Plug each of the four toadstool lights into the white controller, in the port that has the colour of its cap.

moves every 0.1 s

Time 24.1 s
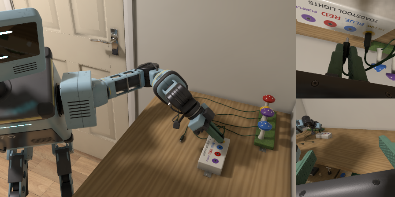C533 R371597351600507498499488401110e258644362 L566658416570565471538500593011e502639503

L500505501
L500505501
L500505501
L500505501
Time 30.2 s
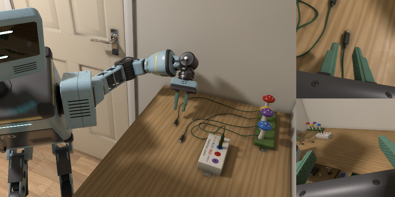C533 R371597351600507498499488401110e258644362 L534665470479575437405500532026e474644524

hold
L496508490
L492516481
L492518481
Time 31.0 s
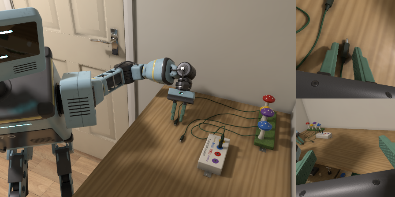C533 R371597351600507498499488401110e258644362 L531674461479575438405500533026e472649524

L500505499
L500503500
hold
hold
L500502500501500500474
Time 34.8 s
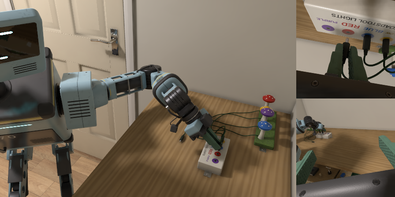C533 R371597351600507498499488401110e258644361 L562660408566566465547499588012e505640500

L499504500
L499505500
L500506500
L500506500
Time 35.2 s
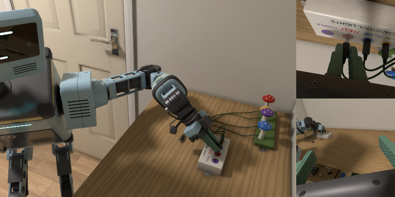C533 R371597351600507498499488401110e258644361 L561661408566566465547500588012e504641500

L500505500
L500506500
L500507500
L500508500
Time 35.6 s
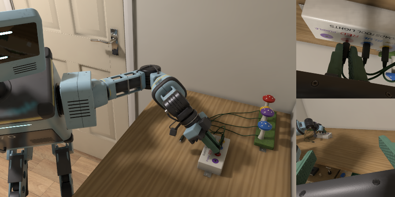C533 R371597351600507498499488401110e258644361 L562663408567565465547500588012e504641501

L500510500
L500512500
L500513500
L500512500
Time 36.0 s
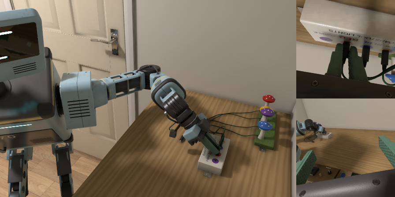C533 R371597351600506498499488401110e258644361 L562665408568565465547500588012e504641501

L500514500
L500517500
L500519500
L502502499500500501500
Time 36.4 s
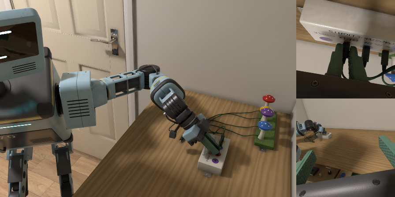C533 R370597351600506498499488401110e258644362 L562665408569563464547500588012e503642502

hold
L502502499501500501500
hold
hold
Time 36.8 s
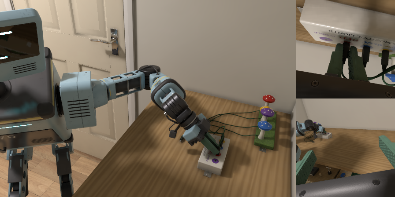C533 R371597351600507498499488401110e258644361 L562665408568564464547500588012e503642502

hold
L501501500
hold
hold
hold
L500500500
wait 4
L500500500500500500514
hold
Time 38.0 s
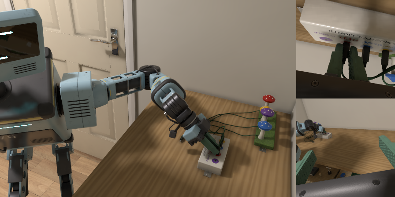C533 R371597351600507498499488401110e258644361 L562665408568564464547500588018e503642502

hold
hold
L497495503
L491486508
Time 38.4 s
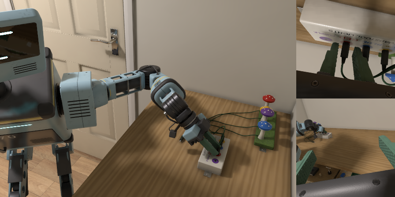C533 R371597351600507498499488401110e258644361 L561664409568564464547500588026e503642502

L486481513497495506500
L484483517494487518500
L484487519491481526500
L484489521490479529500
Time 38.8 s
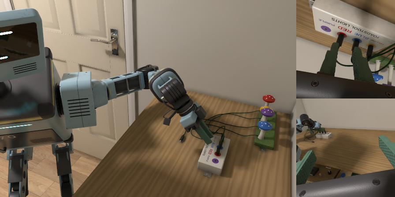C533 R371597351600507498499488401110e258644361 L555657415559575469530516594026e503642502

L485491523490478530500
L485493524491478530500
L486496524491478529500
Re500500500 L487498525490479529500e494495508
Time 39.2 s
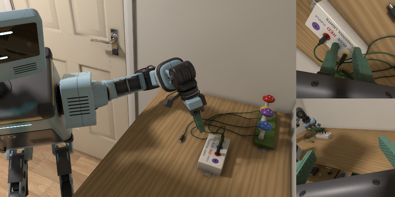C533 R371597351600507498499488401110e258644361 L548653425532590471488534593026e503644501

L489499526490479529500e489490514
L489501526491478529500
L490505524491479529500e487498514
L491508523490479529500e484498516
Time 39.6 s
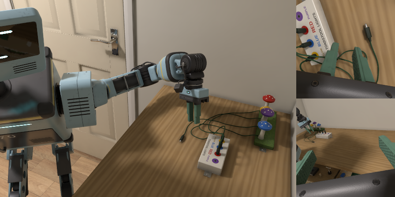C533 R371597351600507498499488401110e258644362 L544654435505593465450533580026e498642507

L492511522490478529500e484502515
L493514518491479529500e486508512
L494518512491481527500
L495523506492482524500
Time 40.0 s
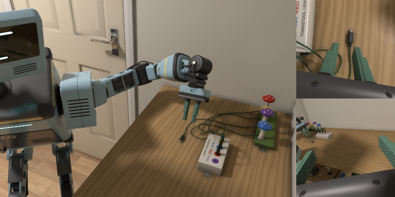C533 R371597351600507498499488401110e258644361 L541659443480583449418514555026e492644512

L496520502495487517500
L498510500498494507500
hold
hold
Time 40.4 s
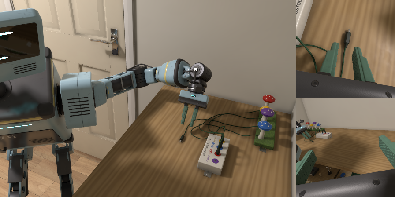C533 R371597351600507498499488401110e258644361 L539665444473575439409500541026e490647514

L494507490500502500500
L489515481
L490517481501502500500
L493515487
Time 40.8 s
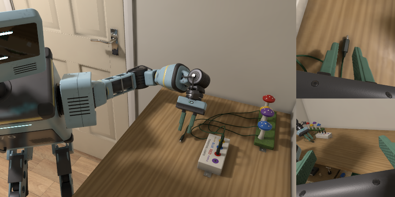C533 R371597351600507498499488401110e258644361 L536669439471575440410500543026e490649513

L495512492500501499500
L497510496
L499507498
L500506499
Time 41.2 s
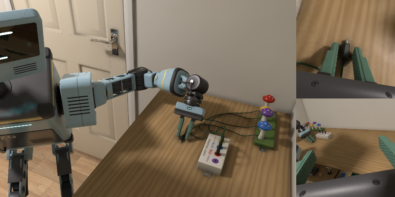C533 R371597351600507498499488401110e258644361 L535674436471575441410500544026e490651513

L500503500
hold
hold
L500502500500500500475
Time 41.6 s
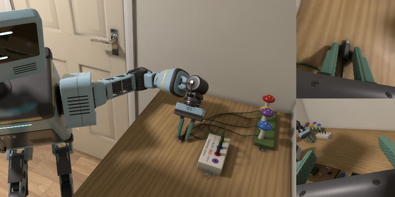C533 R371597351600507498499488401110e258644361 L535674436471575441410500544025e490651513

hold
hold
hold
L501496499501502497500
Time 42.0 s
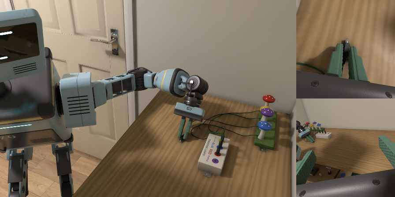C533 R371597351600507498499488401110e258644361 L534674436471575441410501544011e489651513

L502485498504506491500
L504475496506512484500
L505473493509517478500
L507475489510519474500
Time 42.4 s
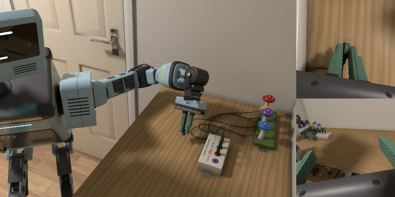C533 R371597351600507498499488401110e258644361 L536665434483587454423517562011e494646511

L509477485510520473500
L510480482510520473500
L511482479510520472500
L513484477510520472500
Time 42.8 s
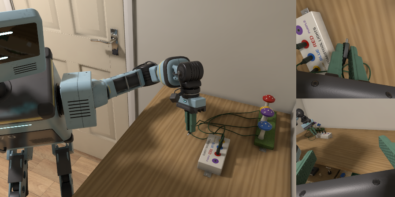C533 R371597351600507498499488401110e258644361 L541656426509595470456531584011e501640504

L514486475510520473500
L514489474510520473500
L514491473510520473500
L515494472510519473500
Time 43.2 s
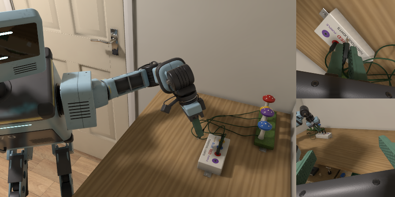C533 R371597351600507498499488401110e258644361 L547652415539589477496527596011e508636496

L516497472510519472500e509499486
L517502473510520472500e507507489
L518505474510520473500e505507491
L517510478509516477500
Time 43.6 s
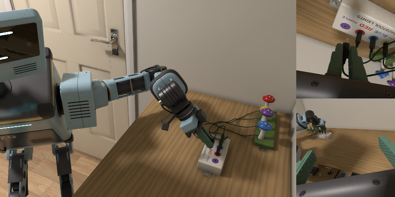C533 R371597351600507498499488401110e258644361 L554653403565572474531507595011e511637491

L515515484506510485500
L510514491502505493500e500503501
L505507497500502498500e500506500
Le500504500
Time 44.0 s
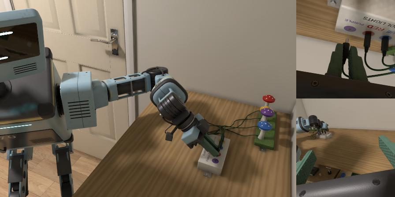C533 R371597351600507498499488401110e258644361 L558658400570566472538500593011e511638491

hold
hold
L500501500
L500501500
L500503501
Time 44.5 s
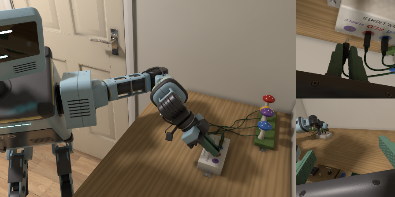C533 R371597351600507498499488401110e258644362 L558658400570566472537500593011e511638491

L499504501
L499504500
L500504500
L500505500
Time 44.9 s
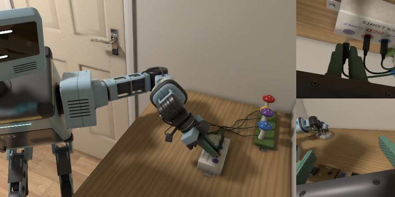C533 R371597351600507498499488401110e258644362 L558660400570566472537500593011e511638491

L500505501
L500504500
L500504500
L500505500
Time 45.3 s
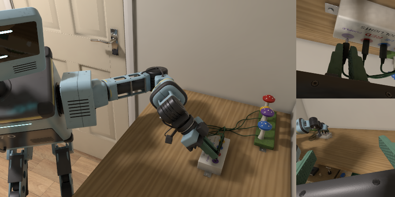C533 R371597351600507498499488401110e258644362 L558662400570566472537500593011e511638491

L500506500
L500506500
L499506500
L499507500
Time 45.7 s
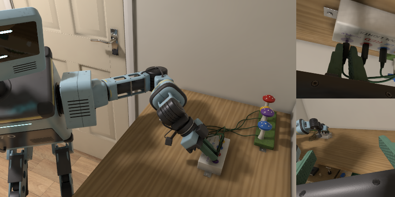C533 R371597351600507498499488401110e258644362 L558663400570566472537500593011e511638492

L499509500
L500510500
L500511500
L500511500
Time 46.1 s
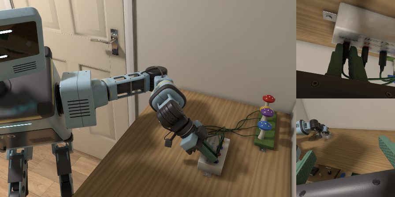C533 R371597351600506498499488401110e258644362 L558665400571565471537500593011e510639492

L500513500
L500515500
L500518500
L500520500
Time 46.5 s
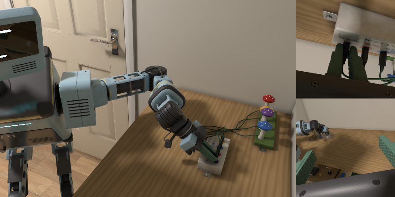C533 R370597351600506498499488401110e258644362 L558665400572563471537501593011e510639493

L502502499500500501500
hold
hold
hold
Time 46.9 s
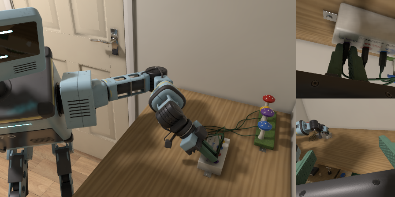C533 R371597351600507498499488401110e258644362 L558665400572563471537501593011e510639493

hold
hold
L501501500
hold
hold
hold
L500500500
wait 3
L500500500500500500517
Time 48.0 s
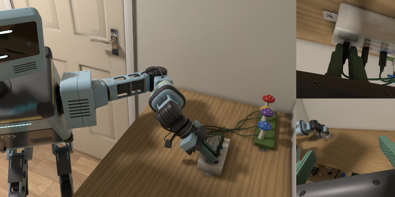C533 R371597351600507498499488401110e258644362 L558665400572563471537501593011e510639493

hold
hold
hold
hold
L495495502
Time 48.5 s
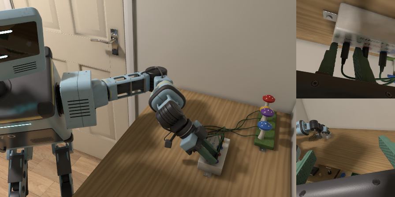C533 R371597351600507498499488401110e258644362 L558665400572563471537501593028e510639493

L488488505
L480479508
L475471510
L473466511
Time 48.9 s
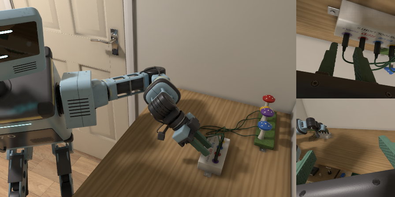C533 R371597351600507498499488401110e258644362 L550656403572563470537501593028e509640495

L474464511
L476466510
L479470508
L486481505
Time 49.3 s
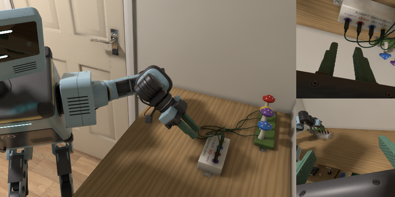C533 R371597351600507498499488401110e258644362 L540642408572563471537501593028e510640493

hold
L500499500
hold
hold
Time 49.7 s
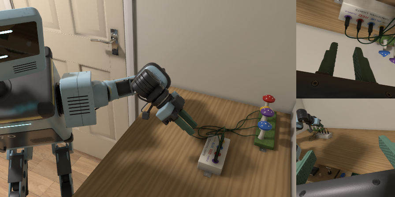C533 R371597351600507498499488401110e258644362 L539640408572563471537501593028e510640492

hold
hold
hold
hold
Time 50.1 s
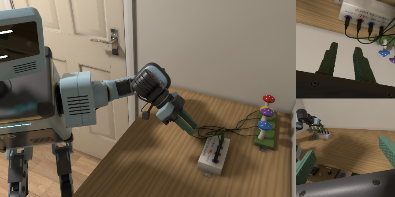C533 R371597351600507498499488401110e258644362 L539640408572563471537501593028e510640492

hold
hold
hold
hold
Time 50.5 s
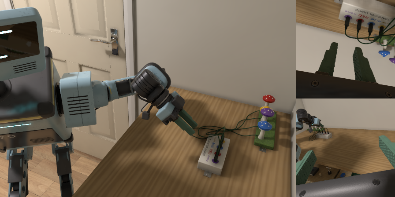C533 R371597351600507498499488401110e258644362 L539640408572563471537501593028e510640492

done
